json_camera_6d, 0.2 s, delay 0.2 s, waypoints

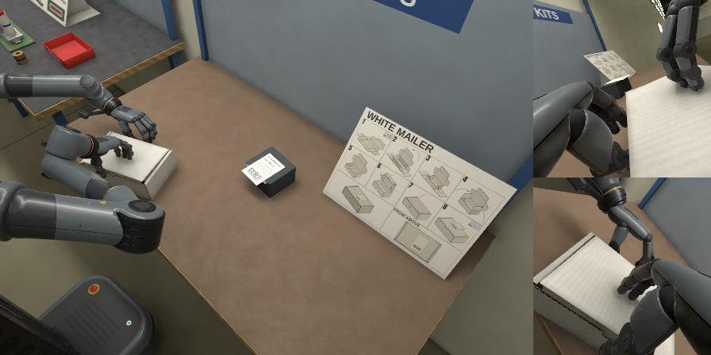R -472 -43 1124, 0 64 77, 37 -71 60, 71, tips 17 4 124, 27 89 125, 6 93 125, -16 90 121. L -422 -122 1248, 36 86 37, -86 15 48, 31, tips 17 -22 123, 26 -70 125, 6 -71 124, -15 -71 121. Base. Camera 1811, 0 -63 -78
{"right": {"position": [-0.472, -0.043, 1.124], "rotation": [-0.928, -0.285, 0.238, 0.371, -0.710, 0.598], "gripper": 0.071, "thumb": [0.017, 0.004, 0.124], "index": [0.027, 0.089, 0.125], "middle": [0.006, 0.093, 0.125], "ring": [-0.016, 0.090, 0.121]}, "left": {"position": [-0.422, -0.122, 1.248], "rotation": [-0.357, 0.494, -0.792, -0.861, 0.155, 0.485], "gripper": 0.031, "thumb": [0.017, -0.022, 0.123], "index": [0.026, -0.070, 0.125], "middle": [0.006, -0.071, 0.124], "ring": [-0.015, -0.071, 0.121]}, "base": [0.000, 0.000, 0.000]}

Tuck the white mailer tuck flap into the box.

{"right": {"position": [-0.474, -0.036, 1.126], "rotation": [-0.928, -0.285, 0.238, 0.371, -0.708, 0.600], "gripper": 0.071, "thumb": [0.017, 0.004, 0.124], "index": [0.028, 0.089, 0.125], "middle": [0.006, 0.091, 0.124], "ring": [-0.017, 0.089, 0.121]}, "left": {"position": [-0.422, -0.122, 1.248], "rotation": [-0.353, 0.497, -0.793, -0.862, 0.156, 0.482], "gripper": 0.032, "thumb": [0.017, -0.023, 0.124], "index": [0.026, -0.070, 0.125], "middle": [0.006, -0.071, 0.124], "ring": [-0.015, -0.071, 0.121]}, "base": [0.000, 0.000, 0.000]}
